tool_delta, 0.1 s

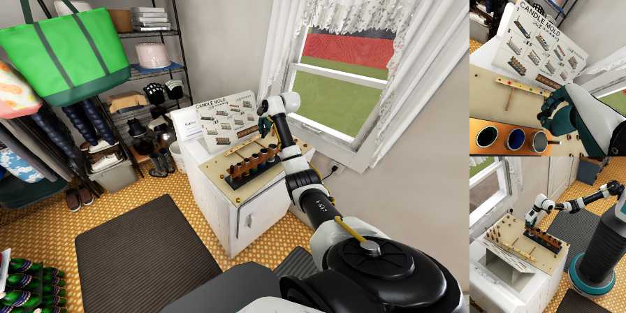R 150 437 662, 0 100 0, -35 0 93, 8, tips 14 36 124, 24 59 125, 6 59 125, -10 43 56, -22 42 51. Base. Head -26 43. Camera 1555, 1 67 74, 100 -1 0

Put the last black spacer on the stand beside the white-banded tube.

R447487485500500500492t502513496i499493498m500493497r500500500l501499501 B500500500
